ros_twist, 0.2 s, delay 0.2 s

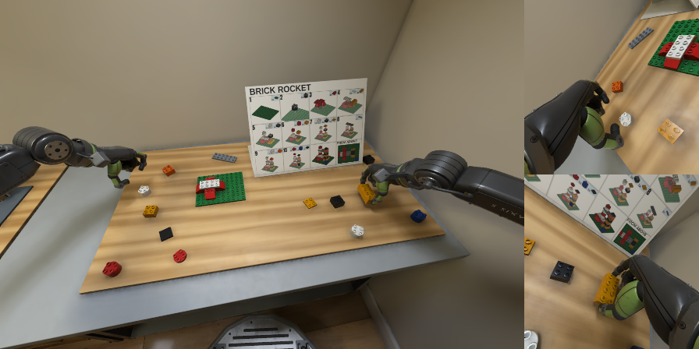R 471 -345 55, 0 1 -100, 100 6 0, 37, tips 14 12 124, 15 83 125, 7 43 69, -9 40 61, -21 40 55. L 521 371 92, 0 0 -100, -94 34 0, 27, tips 16 -18 106, 16 -77 108, 6 -44 74, -10 -40 66, -22 -39 59. Base. Head -2 46. Camera 102 -3 525, 69 -2 -72, -3 -100 0

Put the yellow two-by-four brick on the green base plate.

right_twist: {linear: {x: 0.000, y: 0.003, z: 0.003}, angular: {x: 0.00, y: 0.00, z: 0.00}}
right_gripper: {position: 0.022}
right_thumb: {thumb_x: 0.000, thumb_y: 0.000, thumb_z: 0.000}
right_index: {index_x: 0.000, index_y: 0.000, index_z: 0.000}
right_middle: {middle_x: 0.000, middle_y: 0.000, middle_z: -0.005}
right_ring: {ring_x: 0.004, ring_y: 0.005, ring_z: -0.003}
right_little: {little_x: -0.001, little_y: 0.004, little_z: -0.005}
left_twist: {linear: {x: 0.000, y: 0.000, z: 0.000}, angular: {x: 0.00, y: 0.00, z: 0.00}}
left_gripper: {position: 0.028}
left_thumb: {thumb_x: 0.000, thumb_y: 0.000, thumb_z: 0.000}
left_index: {index_x: 0.000, index_y: 0.000, index_z: 0.000}
left_middle: {middle_x: 0.000, middle_y: 0.000, middle_z: 0.000}
left_ring: {ring_x: 0.000, ring_y: 0.000, ring_z: 0.000}
left_little: {little_x: 0.000, little_y: 0.000, little_z: 0.000}
cmd_vel: {linear: {x: 0.000, y: 0.000}, angular: {z: 0.00}}
head: {pan: 0.00, tilt: 0.00}
